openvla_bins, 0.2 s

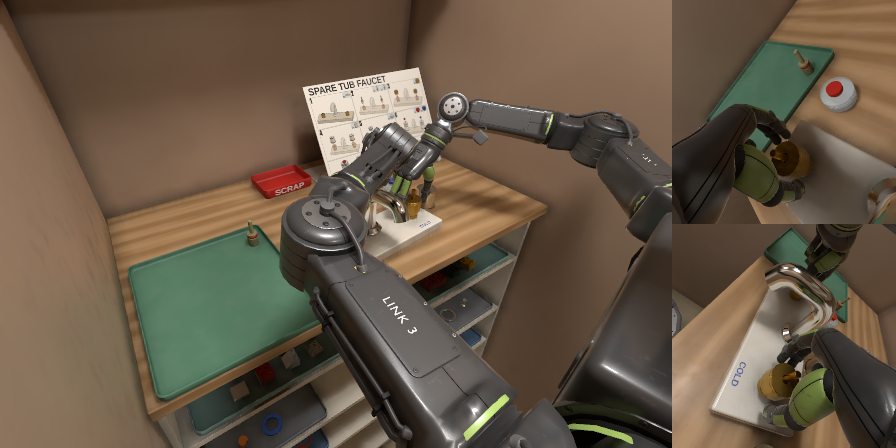R 182 -52 845, 2 82 57, -85 31 -42, 54, tips 15 12 125, 24 81 126, 6 82 126, -10 40 66, -22 39 59. L -2 28 726, 1 82 57, 99 -10 12, 54, tips 15 -12 125, 24 -81 126, 6 -82 125, -10 -41 66, -21 -39 59. Base. Camera 505, -1 -82 -57

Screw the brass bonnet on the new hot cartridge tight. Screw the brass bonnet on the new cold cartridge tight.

128 128 127 127 125 126 145 128 128 128 128 128 128 128 128 128 128 128 128 128 128 128 129 128 128 127 124 125 144 128 128 128 128 128 128 128 128 128 128 128 128 128 128 128 128 128 128
